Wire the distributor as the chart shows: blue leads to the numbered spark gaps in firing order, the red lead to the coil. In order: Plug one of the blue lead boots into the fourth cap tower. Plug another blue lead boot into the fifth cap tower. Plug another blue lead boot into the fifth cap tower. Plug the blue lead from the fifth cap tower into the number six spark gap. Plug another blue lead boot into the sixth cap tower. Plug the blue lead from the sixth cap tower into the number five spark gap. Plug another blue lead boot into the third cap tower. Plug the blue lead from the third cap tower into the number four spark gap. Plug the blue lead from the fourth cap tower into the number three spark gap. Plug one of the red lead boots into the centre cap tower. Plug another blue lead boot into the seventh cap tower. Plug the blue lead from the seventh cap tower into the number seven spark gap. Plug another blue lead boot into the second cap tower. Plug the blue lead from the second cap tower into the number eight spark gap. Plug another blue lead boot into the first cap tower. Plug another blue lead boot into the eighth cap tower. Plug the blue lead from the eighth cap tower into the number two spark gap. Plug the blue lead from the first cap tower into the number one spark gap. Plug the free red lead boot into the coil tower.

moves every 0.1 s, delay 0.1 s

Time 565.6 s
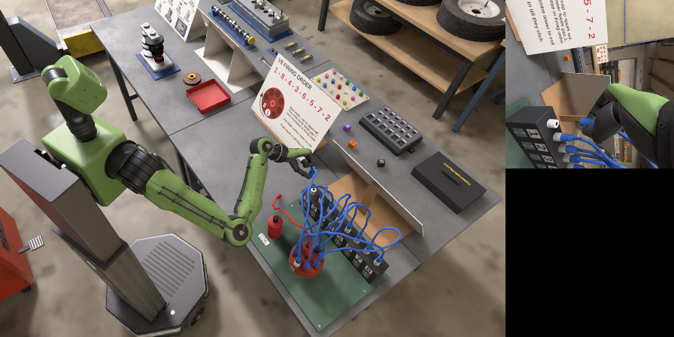C554 R555769436554569451573491568002t516535623i516560624m507545563r490543556e487763378

R507530496498496502500
R499519498
R498507499
hold
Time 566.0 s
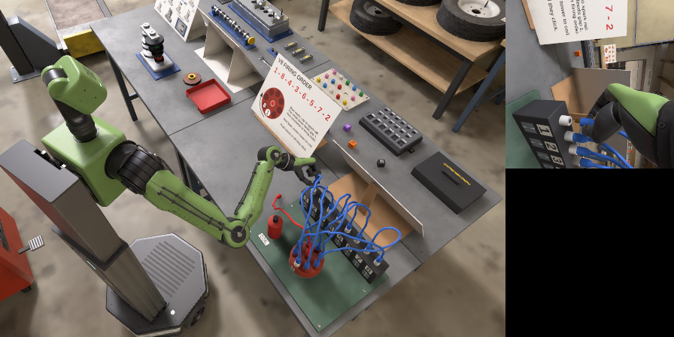C554 R558778434553568450571496570002t516535623i516560624m507545563r490543556e485765378

hold
hold
hold
hold
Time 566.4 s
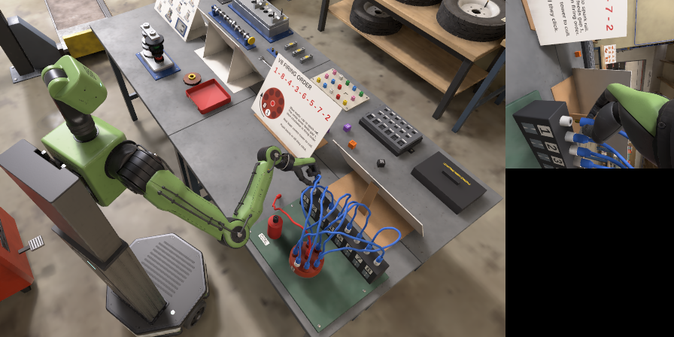C554 R558779434553568450571496570002t516535623i516560624m507545563r490543556e485765378

hold
hold
hold
R500500500
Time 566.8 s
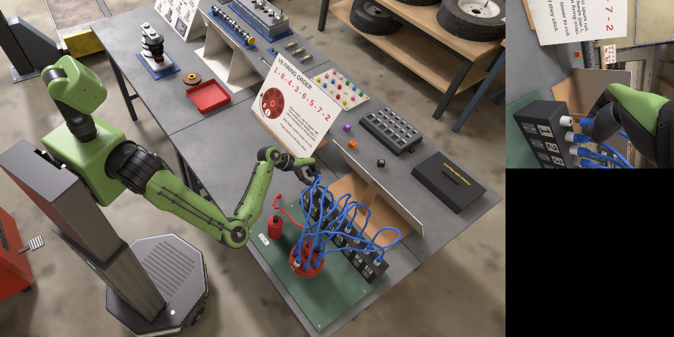C554 R558779434553568450571496570002t516535623i516560624m507545563r490543556e485765378

hold
hold
hold
R500501499
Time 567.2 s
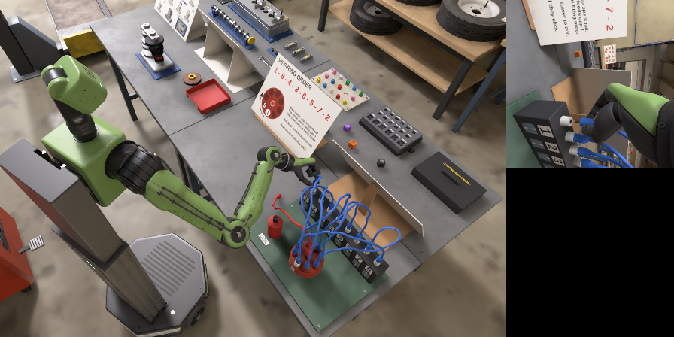C554 R558779434553568450571496570002t516535623i516560624m507545563r490543556e485765378

R501502499
R501503498
R500504499500499500500
R499504499
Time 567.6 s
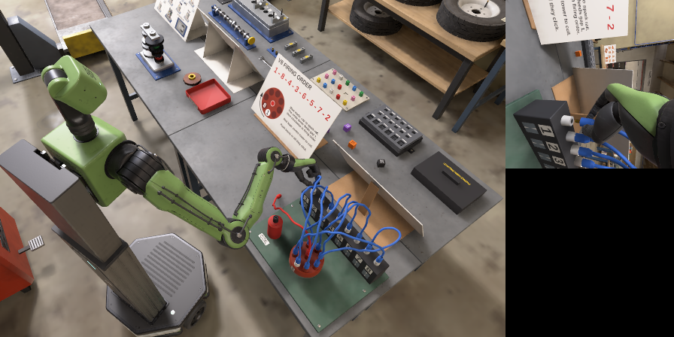C554 R558780434553568450571496570002t516535623i516560624m507545563r490543556e485765377

R500504500500499500500
R500503500500499500500
R500504500500499500500
R499503500500499500500
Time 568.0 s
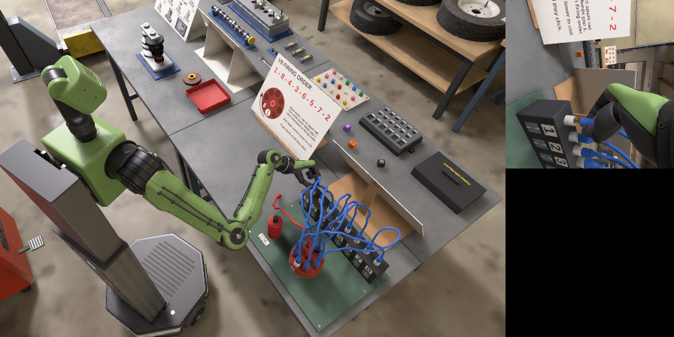C554 R558781434554568451570496571002t516535623i516560624m507545563r490543556e484765376

R499502500
R500502500
R500502500
hold
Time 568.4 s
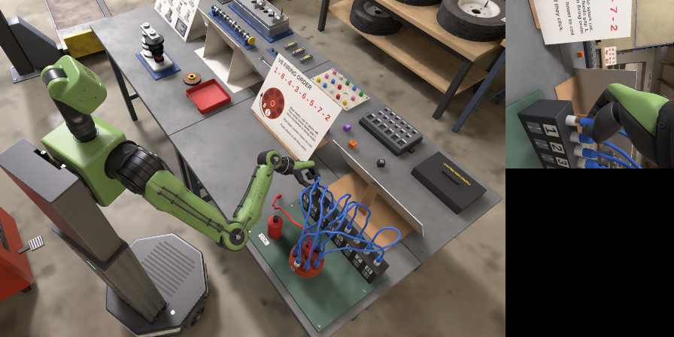C554 R558782434555568451569496572002t516535623i516560624m507545563r490543556e484766375

hold
hold
R500502500
R499503500500499500500
R499504499
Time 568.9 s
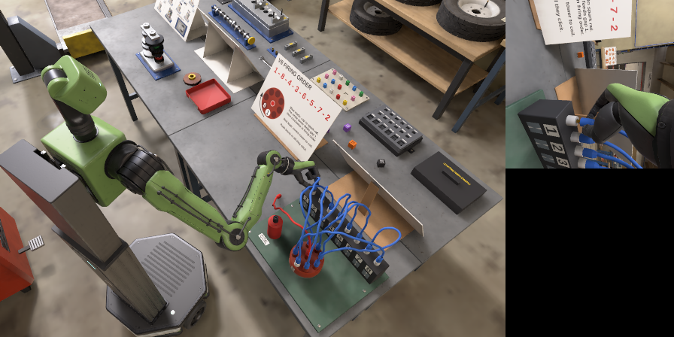C554 R558783434555568451569496572002t515535623i516560624m507545563r490543556e484766375

R499504499
R500505499
R500505499499499501500
R500505499
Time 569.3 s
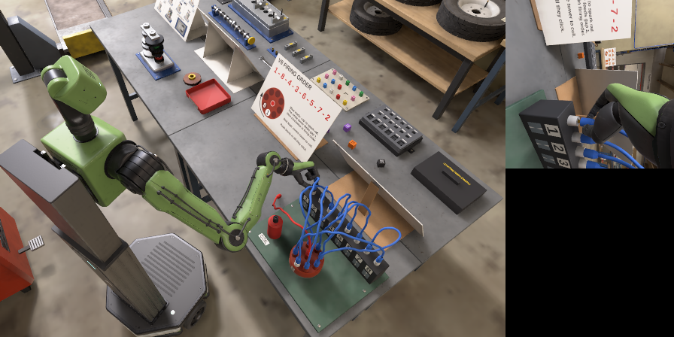C554 R558783434556568452568496573002t515536623i516560624m507545563r490543556e483766374

hold
hold
R500505499
R499507498500499500500
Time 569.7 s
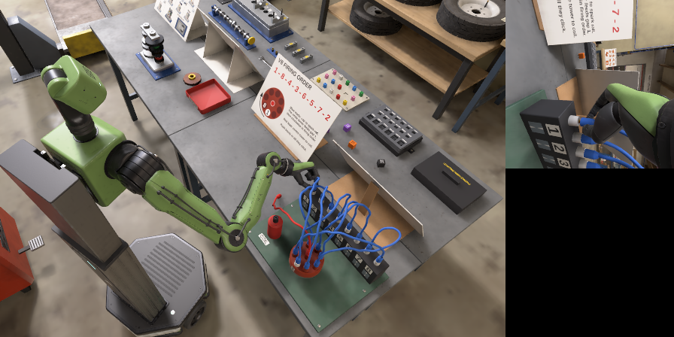C554 R558784434556568452568496573002t515536623i516560624m507545563r490543556e483766374

R498509498
R498511497500499501500
R499513497t506534482i508461478
R499513496499499502500
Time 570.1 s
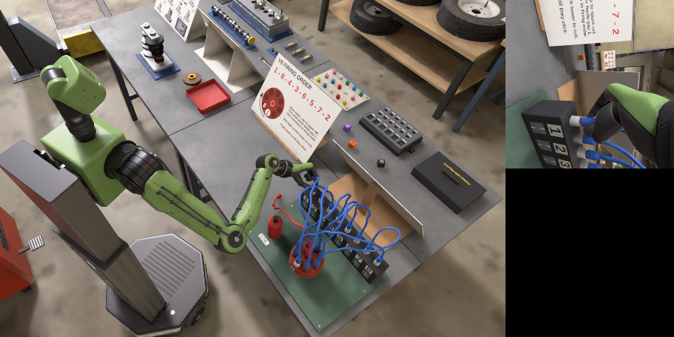C554 R558784434558567454566494575001t513538622i515562625m507545563r490543556e483765373

R498513495
R498511495
hold
hold
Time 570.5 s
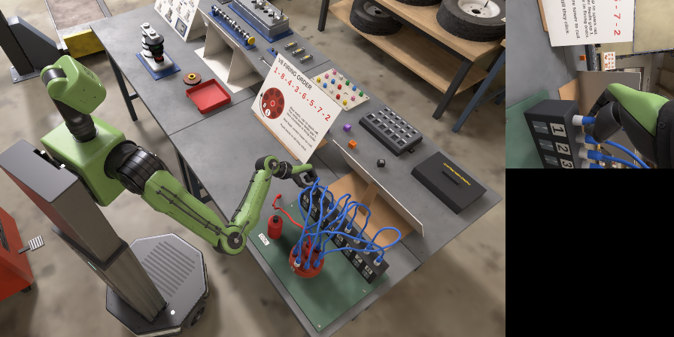C554 R557786433558567454565494575000t513540622i515564625m507545563r490543556e482765371

R499510497
hold
R499509497499501502500t505524488i506467485
R501506500499500501500t502509497i502488497
R503502502500500500500t500499500i500501500
R504501503t500499500i500503500
Rt500498499i500504500
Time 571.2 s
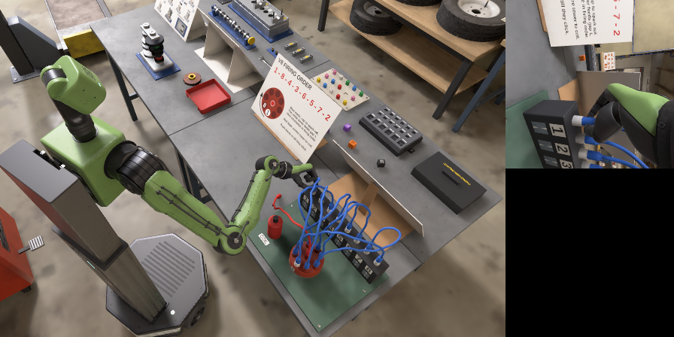C554 R558786433559567455565494575003t513537622i515565625m507545563r490543556e482765371

R502501503499499500500t500499499i500504500
R501498503i500501500
R494488507500500500500i500498500
R487477511501501500500i500498500
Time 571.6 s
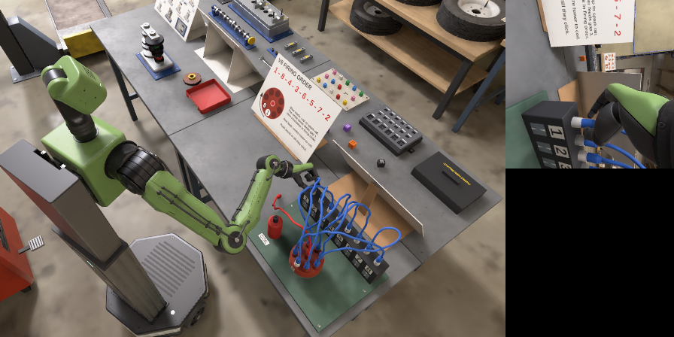C554 R557784435559567455565494576009t513533622i515568625m507545563r490543556e483766373

R484467515503504501500t501504499
R486465515506508503500t501498501m500499503r500499502
R495473509511515505500t501494502m500499507r500498506
R504484502515521507500t501492502i500501500m500498507r500497507
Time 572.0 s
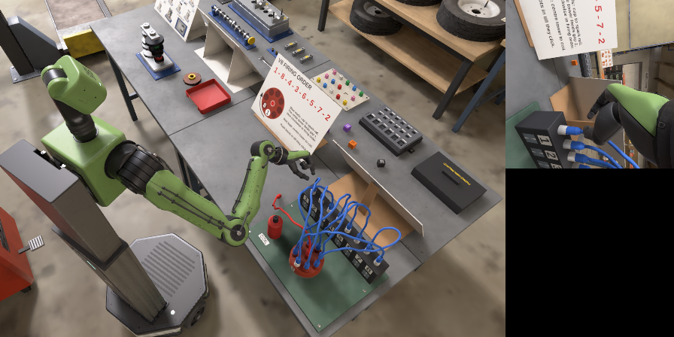C554 R552772440553572455571491570006t514534622i515567625m507544564r490542557e484767380

R505493498516523508500t501494502m499500505r500498506
R501496498514521508500t501495501i500502500m499501504r500499504
R496498499511517507500i500501500m500501503
R494499500508513506500m500500502r500500502
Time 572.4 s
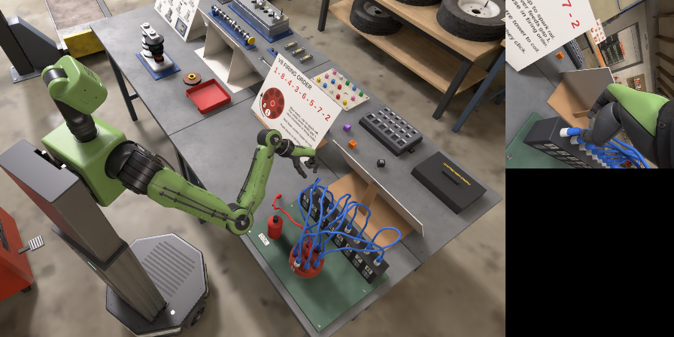C554 R552770440530586459590489543015t515526624i515569625m506544571r490540565e488765390

R496501500504508504500m500500502
hold
R499500499500500500500
Rm500500501
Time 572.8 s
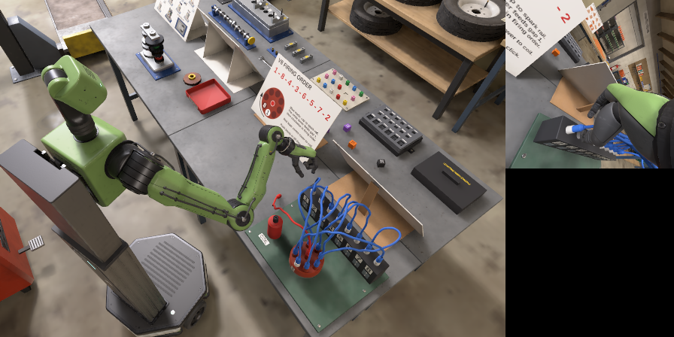C554 R551770441523589461594491533016t515525624i515569625m506544574r490540566e488765394

hold
hold
B493500506
B480500516
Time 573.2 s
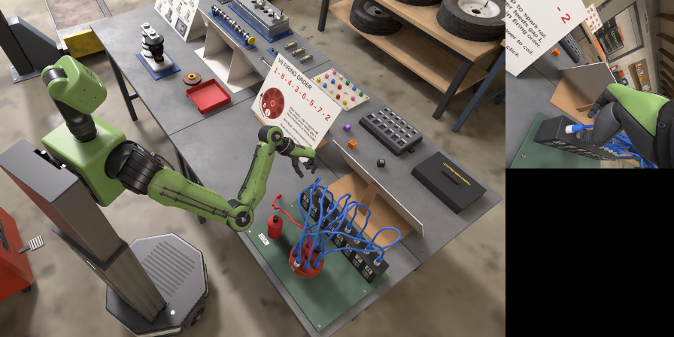C554 R550770440523589461594490533016t515525624i515569625m506543574r490540566e488765393

R499499499 B464499528
R497497498 B452498538
B443498544
B438497547
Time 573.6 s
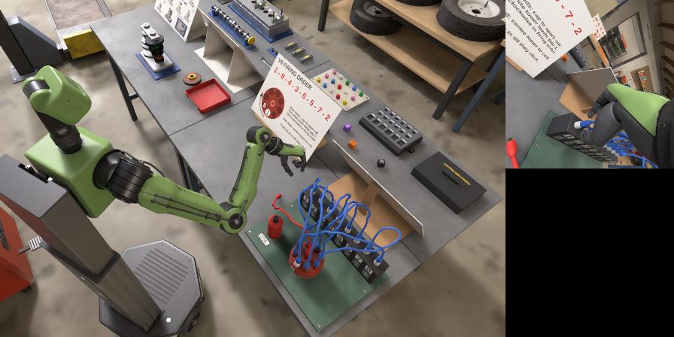C554 R539770442526589463590491542016t515525624i515569625m506543574r490540566e482765391

B437497549
B440497547
B447498540
B457499533
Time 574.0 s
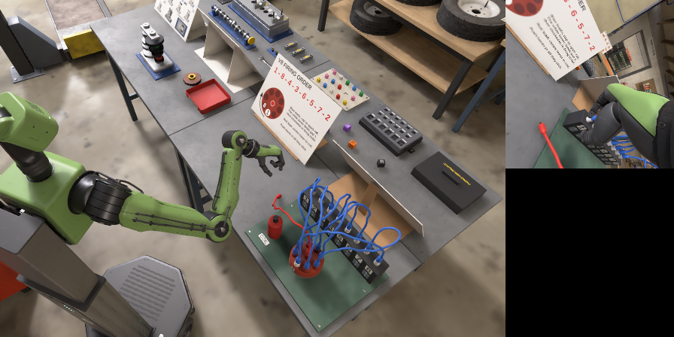C554 R519770442531589467584490554016t515525624i515569625m506543574r490540566e470765383

B470499523
B485500512
R501502502
hold
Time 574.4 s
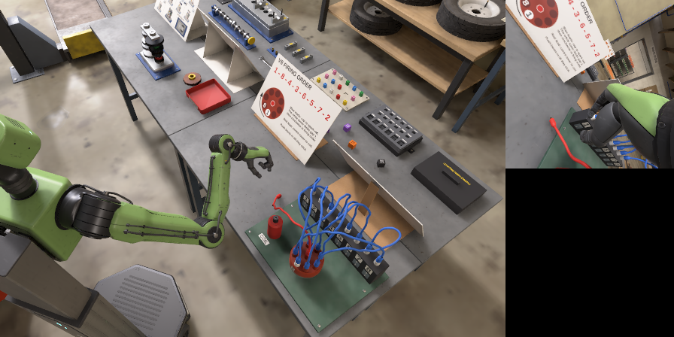C554 R511770441533589469581490558016t515525624i515569625m506543574r490540566e465765379

hold
hold
hold
hold
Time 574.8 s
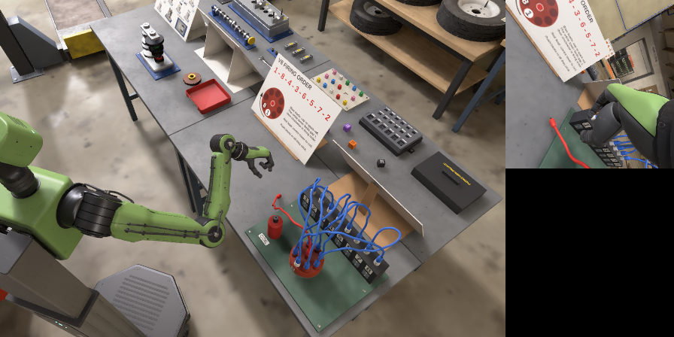C554 R512770441533589469581490558016t515525624i515569625m506543574r490540566e465765378

hold
R496503501503507504500
R493507500506514509500
R496512501508522511500
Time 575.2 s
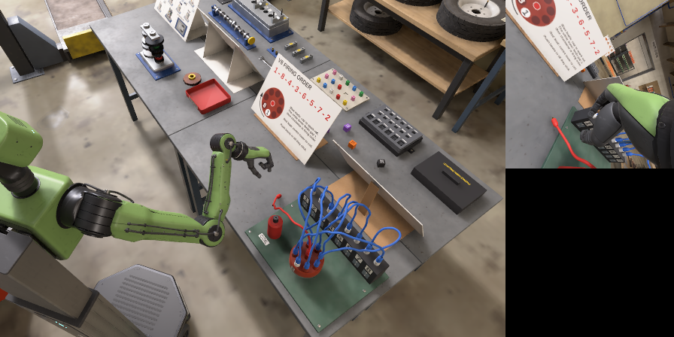C554 R511771441527591470585492553016t515525624i515569625m506543574r490540566e465765379

R504516501509527512500
R512519500509531511500
R518520498509532510500
R522522496509533507500
